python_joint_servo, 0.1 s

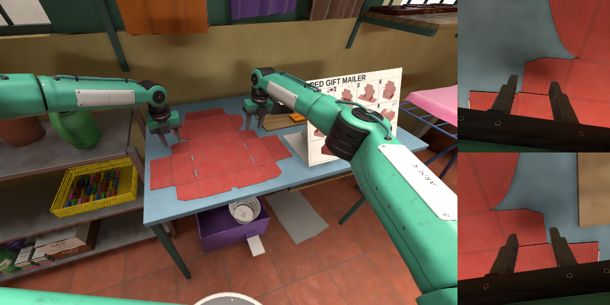R joints 87 3 -89 35 92 -88 11, 791 -54 41, -4 8 -100, 36 -93 -9, 45. L joints 108 41 -122 87 107 -67 61, 666 269 39, 3 -8 -100, 36 -93 9, 45. Torso joints 519. Base. Head 4 44. Camera 138 7 513, 71 5 -70, 7 -100 0
right.servo_j([1.527, 0.055, -1.546, 0.614, 1.614, -1.532, 0.189])
right.gripper.move(0.045)
left.servo_j([1.877, 0.711, -2.122, 1.521, 1.874, -1.163, 1.061])
left.gripper.move(0.045)
torso.move(0.519)
base.move(0.000, 0.000, 0.000)
head.move(0.072, 0.768)

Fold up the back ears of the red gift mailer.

right.servo_j([1.507, 0.053, -1.548, 0.608, 1.605, -1.513, 0.183])
left.servo_j([1.865, 0.702, -2.150, 1.517, 1.873, -1.126, 1.059])
